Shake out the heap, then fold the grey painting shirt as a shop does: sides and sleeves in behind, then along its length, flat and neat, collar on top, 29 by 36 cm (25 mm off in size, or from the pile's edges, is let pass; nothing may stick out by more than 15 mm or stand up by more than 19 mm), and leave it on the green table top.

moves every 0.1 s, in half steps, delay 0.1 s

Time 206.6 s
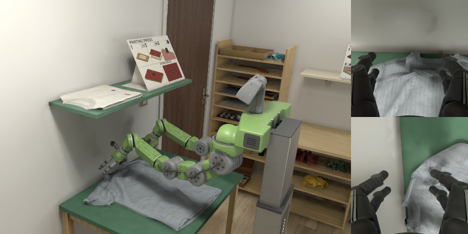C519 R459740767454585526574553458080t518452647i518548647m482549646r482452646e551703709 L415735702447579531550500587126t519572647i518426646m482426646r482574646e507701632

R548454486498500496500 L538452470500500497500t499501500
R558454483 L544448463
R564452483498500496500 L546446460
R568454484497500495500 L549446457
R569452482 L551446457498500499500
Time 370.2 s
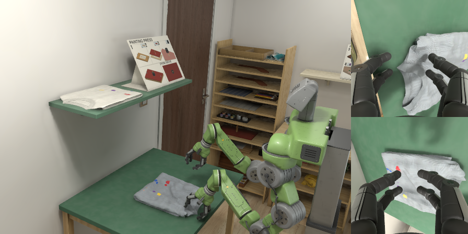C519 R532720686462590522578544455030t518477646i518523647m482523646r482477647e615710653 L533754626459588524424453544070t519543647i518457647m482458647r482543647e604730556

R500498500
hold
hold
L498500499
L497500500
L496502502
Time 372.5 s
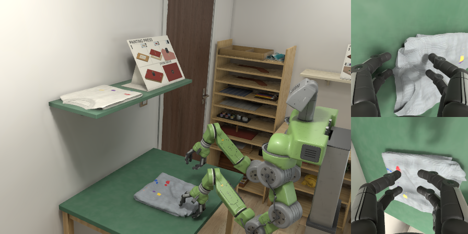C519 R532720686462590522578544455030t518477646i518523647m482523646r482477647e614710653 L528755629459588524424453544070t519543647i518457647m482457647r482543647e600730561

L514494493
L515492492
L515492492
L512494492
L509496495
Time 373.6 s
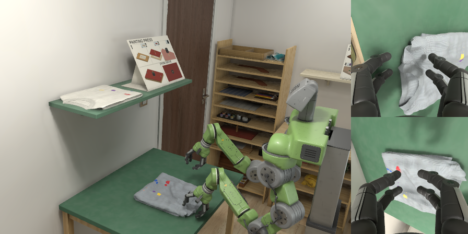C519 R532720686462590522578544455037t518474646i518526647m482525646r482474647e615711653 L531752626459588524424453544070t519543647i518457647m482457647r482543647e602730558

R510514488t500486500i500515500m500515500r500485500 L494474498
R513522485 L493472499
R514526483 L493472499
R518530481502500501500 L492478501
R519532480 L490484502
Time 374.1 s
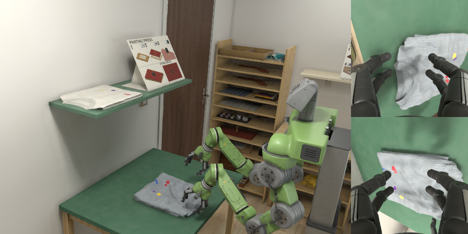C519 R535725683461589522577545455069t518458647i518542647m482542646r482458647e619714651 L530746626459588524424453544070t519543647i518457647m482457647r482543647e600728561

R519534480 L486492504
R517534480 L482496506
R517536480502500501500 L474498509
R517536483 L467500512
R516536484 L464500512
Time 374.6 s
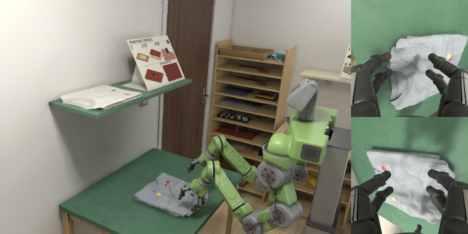C519 R540735677460589524577546456070t518457646i518543647m482542646r482457647e628722647 L524744628459588524424453544070t519543647i518457647m482457647r482543647e595727565

R514534486499500502500 L467500512
R512532489 L475498511
R509530492 L484500507
R507528495502500501500 L493504502
R504528498 L498512499
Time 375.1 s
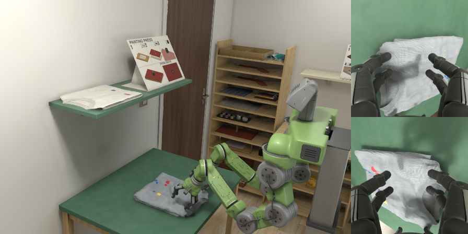C519 R542743675460588523576547455070t518457646i518543647m482542646r482457647e633726645 L517745631460588523424453544070t519543647i518457647m482457647r482543647e591726569

R504530498 L501520498
R503530497 L501526498
R504528498 L501528498
R504524498 L501528498
R503520500 L503522500
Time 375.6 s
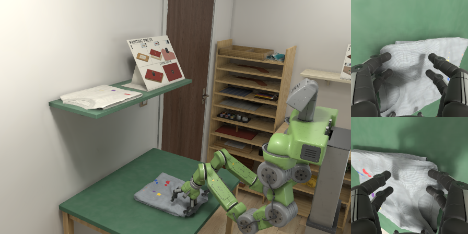C519 R543751674459588524576547456070t518457646i518543647m482542646r482457647e636729644 L516750631459588523424453544070t519543647i518457647m482457647r482543647e592728567

R501512498 L503516500
R501506498
hold
hold
Ri500502500 Li500498500
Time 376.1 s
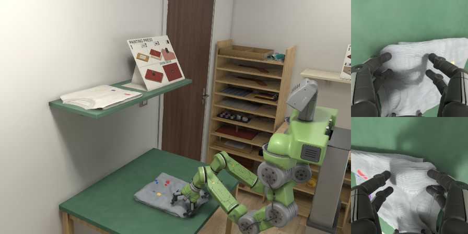C519 R543754674459588524576547456068t518457647i518542647m482542646r482457647e637730644 L517754631459588523424453544069t519543647i518458647m482457647r482543647e593729567

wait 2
Ri500503500 L501500498
R504500498 L504500498
R508500496 L507500495i500498500
R509500495i500503500 L508500494
R511500496 L509500495i500497500
R511498496i500504500 L511500493
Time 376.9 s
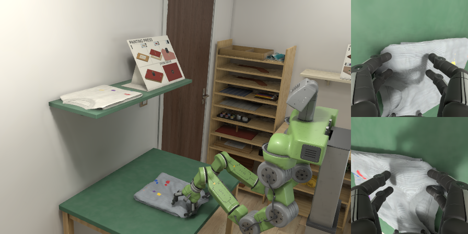C519 R545754674459588524576547456069t518457647i518542646m482542646r482457647e639730644 L518754630459588523424453544069t519543647i518458647m482457647r482543647e594729566

R512498495 L511500493
R511500493 L511498493
R509500495 L509498495
R508498496 L509500495
R508498496 L507500495
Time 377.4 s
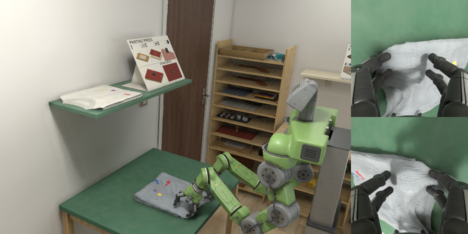C519 R547754673459588524576547456071t518457647i518544646m482542646r482457647e641731643 L520754628459588524424453544070t519543647i518457647m482457647r482543647e596729564

R507500498 L505498497
Ri500501500
Ri500499500 Li500498500
Ri500498500 L501500498
hold
Li500499500
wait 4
Li500500501
Li500500501
Li500501500
hold
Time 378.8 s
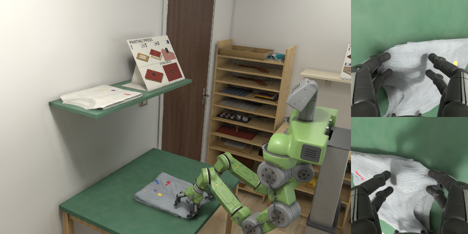C519 R548754672459588524576547456070t518457647i518543646m482542646r482457647e642731643 L521754628459588524424453544070t519543647i518457646m482457647r482543647e596729563

Li500500499
hold
hold
Li500499500
hold
hold
hold
hold
hold
Li500499501
hold
hold
hold
hold
Li500499500
hold
hold
hold
Li500499499
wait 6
Li500500501
hold
hold
hold
hold
R501492498 L501494498
R501484498 L501488498
R501476498 L501478498
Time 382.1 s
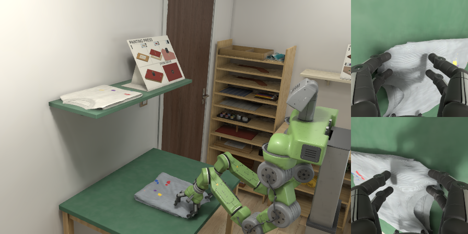C519 R548753672459588524576547456070t518457647i518543646m482542646r482457647e642730643 L521753628459588524424453544070t519543647i518457647m482457647r482543647e596729564

R501468498 L503472500
R501464498 L502468501
R502462501 L500472500e490496509
R504462508498500499500 L501476498e490500509
R507462516 L503484500
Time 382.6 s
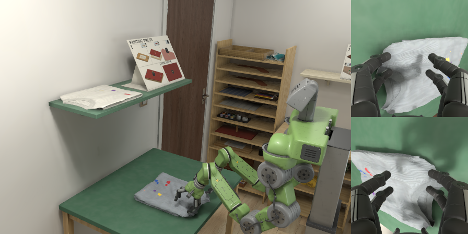C519 R548745673459588524576547456070t518457647i518543646m482542646r482457647e639728644 L521747628459588524424453544070t519543647i518457647m482457647r482543647e595728565

R513458529498500499500 L507490511
R516456540500500497500 L513496522
R520454551500500497500 L522498536
R522456558 L527500551
R523456560498500499500 L533500561
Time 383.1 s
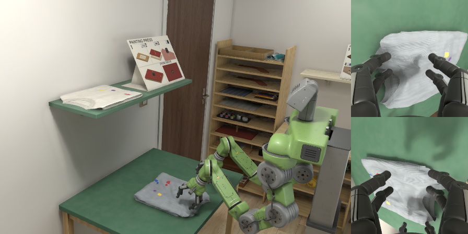C519 R551734683461589522577545455070t518457647i518543646m482542646r482457647e635723647 L524745634459588523424453544070t519543647i518457647m482457647r482543647e594727568

R522458558500500497500 L534500565
R522464552500500497500 L534498562
R518470547500500497500 L534498557
R513476534 L525500542
R509484520498500499500 L515500528
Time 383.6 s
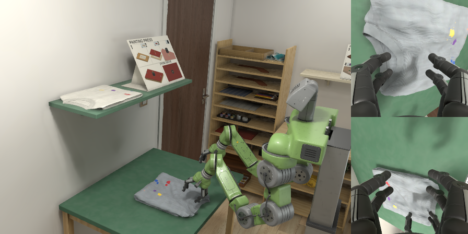C519 R556725697462590521578543455070t518457647i518543646m482542646r482457647e632717653 L532745650459588523424453544070t519543647i518457647m482457647r482543647e593725576

R506492508 L508500512
R502496501 L503498503
hold
hold
hold
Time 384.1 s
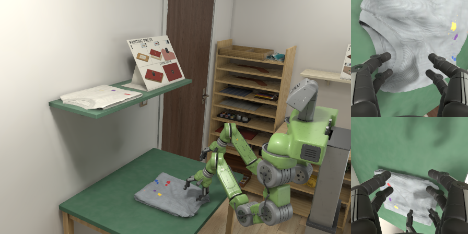C519 R557723699463591521579542455070t518457647i518543646m482542646r482457647e631715654 L533745653459588523424453544070t519543647i518457647m482457647r482543647e592725578

L501498498
L501502498
L501508498
L500516497
L498522499
L500528500
L500532500
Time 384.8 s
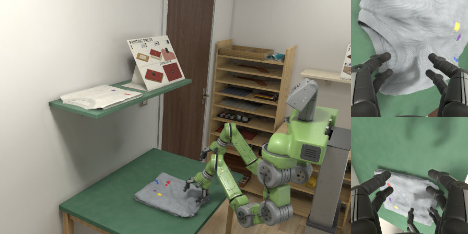C519 R557723699463591521579543455070t518457647i518543646m482542646r482457647e631715654 L533749653459588523424453544070t519543647i518457647m482457647r482543647e593726577

L498526499
L498520499
L500512500
L501504498
hold
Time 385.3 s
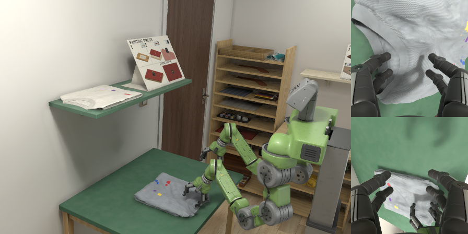C519 R557723699463591521579543455070t518457647i518543646m482542646r482457647e631715654 L533755653459588523424453544070t519543647i518457647m482457647r482543647e593727576

L503500497
L505500497i500500499
L507500495
L508498494
L509498495i500498500
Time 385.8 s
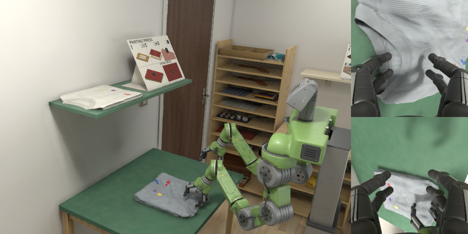C519 R557723699463591521579542455070t518457647i518543646m482542646r482457647e631715654 L534755652459588523424453544069t519543647i518458646m482458646r482543647e594728575

L509498495
L511498493m500498501
L511498493i500499500m500498500
L508500494m500499500
L507500495
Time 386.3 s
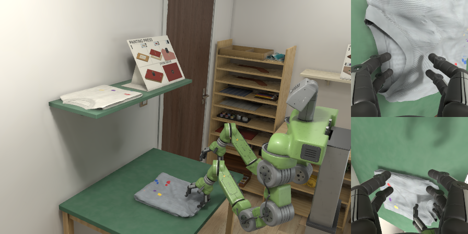C519 R557723699463591521579542455070t518457647i518543646m482542646r482457647e631715654 L536755651459588524424453544070t519543647i518457646m482458647r482543647e595728574

hold
Lm500498500
L503500497i500499501
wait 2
Lm500497500
L501496498i500498500
L501490498
L500482497
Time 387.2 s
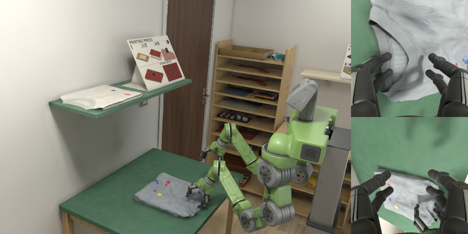C519 R557723699463591521579543455070t518457647i518543646m482542646r482457647e631715654 L536755651459588523424453544069t519543647i518458647m482457647r482543647e596728573

L500472497m500501500
L500466497
L500466497
L500470497i500501500
L501476498
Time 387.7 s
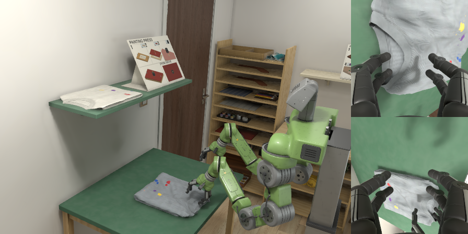C519 R557723699463591521579543455070t518457647i518543646m482542646r482457647e631715654 L536748651459588524424453544070t519543647i518457647m482457647r482543647e595726574

L501486498
hold
hold
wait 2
L494492492
L486482486
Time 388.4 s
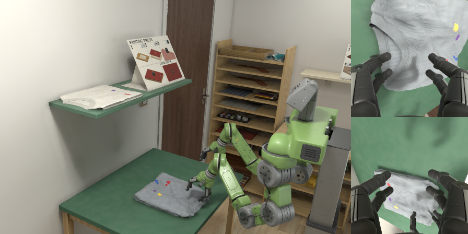C519 R557723699463591521579543455070t518457647i518543646m482542646r482457647e631715654 L536745651459588524424453544070t519543647i518457647m482457647r482543647e594725575

L475468477
L465456471
L455446463
L449440458
L448438456
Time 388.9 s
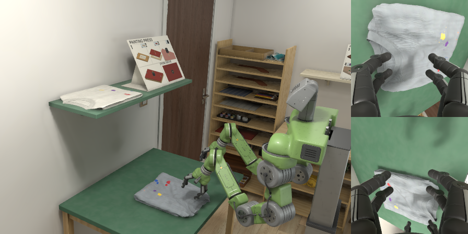C519 R557723699463591521579543455070t518457647i518543646m482542646r482457647e631715654 L528736644459588524424453544070t519543647i518457647m482457647r482543647e591722576

L448438456
L452444460
L459450465
L471464473
L481476482
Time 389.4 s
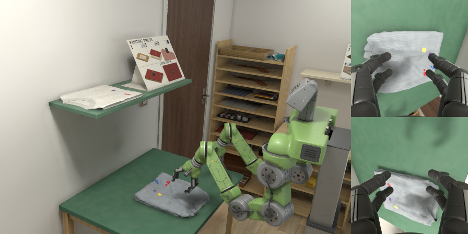C519 R557723699463591521579543455070t518457647i518543646m482542646r482457647e631715654 L515721634460588524424453544070t519543647i518457647m482457647r482543647e583715577

L492488491
L500494497
hold
hold
R516492487503500503500 L516498484
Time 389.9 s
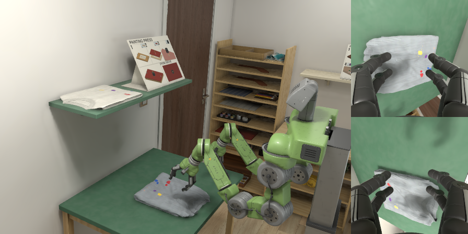C519 R557723699463591521579543455070t518457647i518543646m482542646r482457647e631715654 L513718632459588524424453544070t519543647i518457647m482457647r482543647e581713577

R529484477505500504500 L530494470
R537480471503500505500 L538492464
R535480474503502505500 L535492467
R521488484 L522496480
L506498492
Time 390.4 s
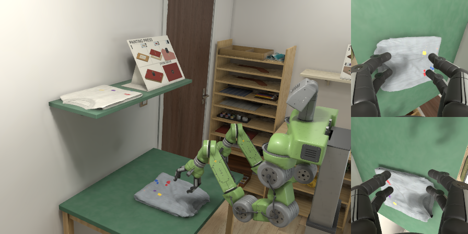C519 R564719694459588524576547456070t518457647i518543646m482542646r482457647e638716650 L520717625459588524424452544070t519543647i518457647m482457647r482543647e587714571

hold
hold
hold
hold
R504498495 L505498497
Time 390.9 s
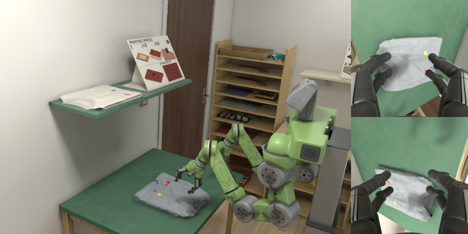C519 R564720694460588524576547456070t518457647i518543646m482542646r482457647e638716650 L520717625459588523424453544070t519543647i518457647m482457647r482543647e587714571

hold
hold
hold
R515492489 L516496484
R529484477 L530494470
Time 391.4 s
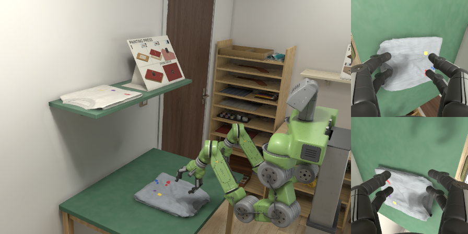C519 R564720693460588524577547456070t518457647i518543646m482542646r482457647e639716649 L520717624459588524424453544070t519543647i518457647m482457647r482543647e588714570

R537478471 L539492462
R534480471 L535492464
R521488484 L521496478
hold
hold
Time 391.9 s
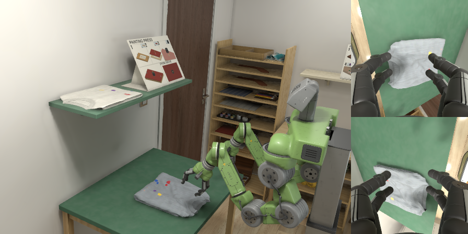C519 R572715687459588524576547456070t518457647i518543646m482542646r482457647e644714646 L528715617459588524424452544070t519543647i518457647m482457647r482543647e594714565

hold
hold
hold
R496500499500500503500t500506500i500494500m500494500r500505500
R483504502502500504500t500511500i500489500m500489500r500511500
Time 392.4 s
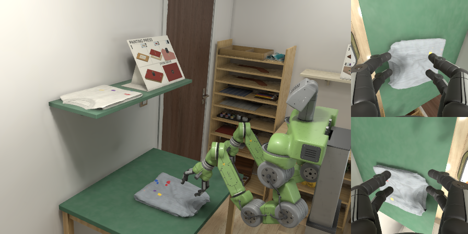C519 R571716688460588524576547456070t518457647i518543646m482542646r482457647e644714646 L528716617459588524424453544070t519543647i518457647m482457647r482543647e594714565

R468508507502498504500t500512500i500488500m500488500r500512500
R454512511502500504500t500512500i500488500m500488500r500512500
R440514515502500504500t500512500i500488500m500488500r500512500e464508515
R429518516503500505500t500512500i500488500m500488500r500512500
R419520519t500510500i500488500m500488500r500512500
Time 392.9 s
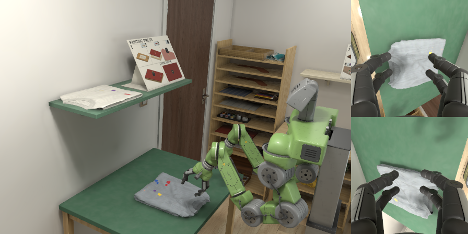C519 R559719691457587525575550457033t518477647i518526647m482525646r482475647e635717650 L527716617459588523424453544070t519543647i518457647m482457647r482543647e594714565

R412522521503500505500t500505500i500495500m500495500r500506500
R406524523503500505500t500503500i500495500m500495500r500505500
R400528526503500505500t500507498i500490497m500491497r500510497
R397528526503500505500t500501500i500498500m500498500r500502500
R397528526503500505500i500500501
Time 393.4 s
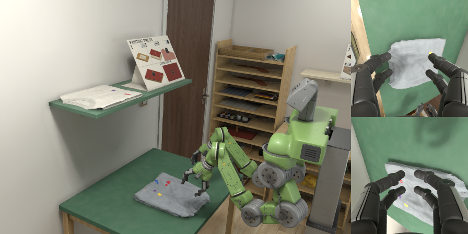C519 R534726697454585527574553458010t518487646i518513645m482513645r482488646e618717656 L528716617459588523424453544070t519543647i518457647m482457647r482543647e594714565

R400528526502500507500r500497501
R404530524502498507500
R410530524505498507500
R418528523505500507500
R428526521
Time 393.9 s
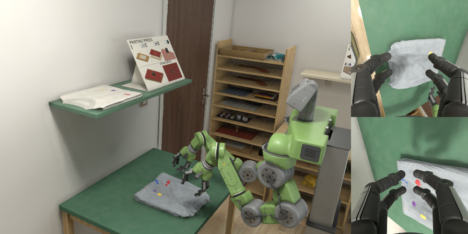C519 R510733703452583528572556459014t518485647i518515647m482515646r482485647e606713660 L527716617459588523424453544070t519543647i518457647m482457647r482543647e594714565

R436526520502500507500
R443524518
R452524517
R463524513
R473526511
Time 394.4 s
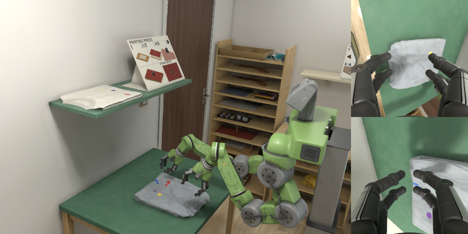C519 R492741709449581529570559460014t518485647i518515647m482515646r482485647e594706664 L527716617459588524424453544070t519543647i518457647m482457647r482543647e594714565

R485528506
R496530502
R502532501
R503534500
R502532501 L503498500
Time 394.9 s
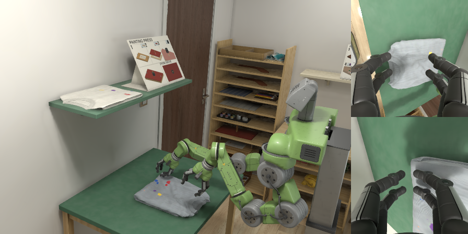C519 R489749710449581529570559460014t518485647i518515647m482515646r482485647e592706664 L528716617459588524424453544070t519543647i518457647m482457647r482543647e594714565

R501530498
R501522498
R501514498
R503506500
hold
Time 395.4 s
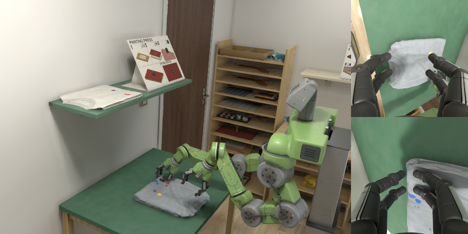C519 R488756710449581529570559460013t518485647i518514647m482515646r482485647e593707664 L528716617459588524424453544070t519543647i518457647m482457647r482543647e594714565

Ri500501500
hold
Ri500502500
hold
Rm500502501
Ri500503500
R503498500
R503486500
R504470498i500502501
R505452497
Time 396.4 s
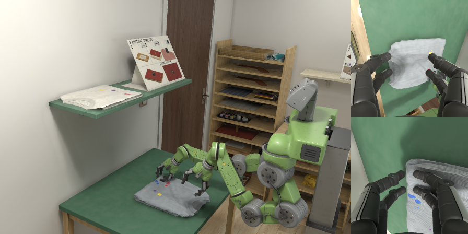C519 R489754710449581529570559460015t518485647i518516646m482515647r482485647e593707664 L528716617459588524424453544070t519543647i518457647m482457647r482543647e594714565

R507444498i500499501m500500499
R506446499m500499500
R504460498
R503478497
hold
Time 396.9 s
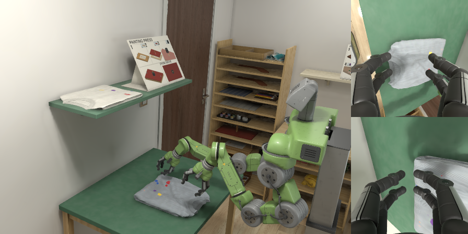C519 R489742710449581529570559460015t518485647i518515647m482515647r482485647e593705664 L528716617459588524424453544070t519543647i518457647m482457647r482543647e594714565

hold
R503498500
hold
R506496499t500495500i500505500m500505500r500495500 Lt500506500i500494500m500494500r500506500
R511496496500500497500t500489500i500511500m500511500r500489500 Lt500511500i500488500m500489500r500512500
R521492494t500485500i500515500m500516500r500484500 L501498498t500515500i500484500m500484500r500516500
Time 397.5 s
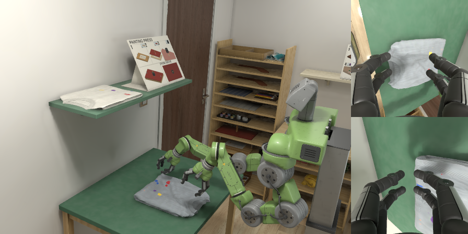C519 R490742710449581529570558460024t518480647i518519647m482519647r482481647e593705664 L528716617459588524424453544081t519549647i518452647m482452647r482548647e594714565

R532486490498500499500t500483500i500518500m500518500r500482500 Lt500517500i500482500m500483500r500518500
R546482489497500497500t500483500i500518500m500519500r500482500 L503498497t500518499i500482499m500482499r500518499
R556478486498500496500t500483500i500519500m500519500r500482500 L503496497t500512500i500485499m500485499r500515499
R564476483t500483500i500519499m500519499r500481500 Lt500507500
R571474481498500496500t500482500i500519499m500518499r500481500 L500496497t500505500m500496500r500504500
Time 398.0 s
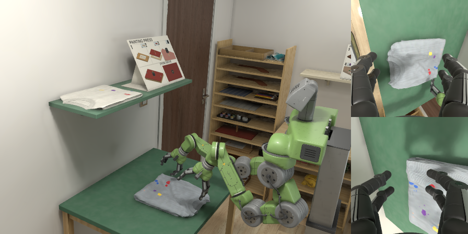C519 R501738707451582528572557459073t518455647i518544648m482544647r482457647e599709662 L528715617459588524424453544126t519571647i518428646m482428646r482572646e594714565

R579470480t500483499i500518499m500518499r500481499 Lt500502499
R585468477498500496500t500485500i500518500m500518500r500482500 L500496497
R589468475498500496500t500488501i500515500m500516500r500484500 L501496496
R591466475498500496500r500491500 L501496496
R593466476498500496500t500493500i500504500
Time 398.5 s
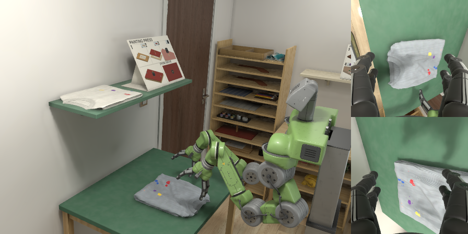C519 R525729701453584527573555459126t518429648i518573647m482574647r482426647e615717657 L527715616459588524424453544126t519574646i518426646m482426646r482574647e594713565

R594466474497500495500t500496499 L500496497
R593466476t500498499
R590466476498500496500 L501496496
R587468476497500495500 L501496496
R582470477
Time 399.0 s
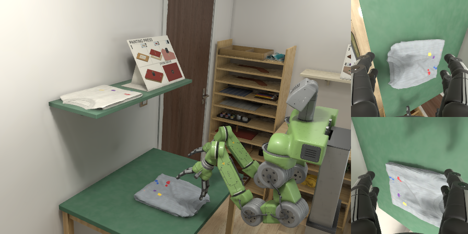C519 R546721695454585526574552458126t518426647i518574647m482574647r482426647e626718654 L527714616459588524424453544126t519574646i518426646m482426646r482574647e594713565

R575472479498502496500 L500496497
R568476481498502496500 L500496497
R560478485497500495500 L500496497
R550482487
R537486490498500496500 L501498498
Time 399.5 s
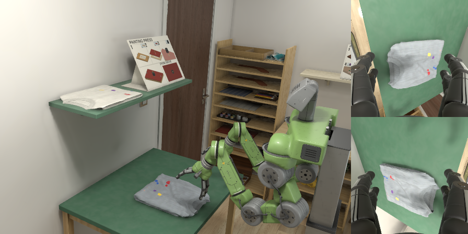C519 R565714690457587524575549456126t518426647i518574647m482574647r482426647e640715649 L527713615459588524424453544126t519574646i518426646m482426646r482574647e594712565

R526490493498500496500
R514494496498500496500 L501498498
hold
hold
hold
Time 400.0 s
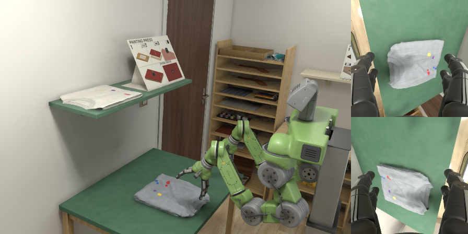C519 R569713689459588523576547456126t518426647i518574647m482574647r482426647e642712648 L526713615459588524424453544126t519574646i518426646m482426646r482574647e593712565

hold
hold
R501500498 L500500500
hold
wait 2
R497506495
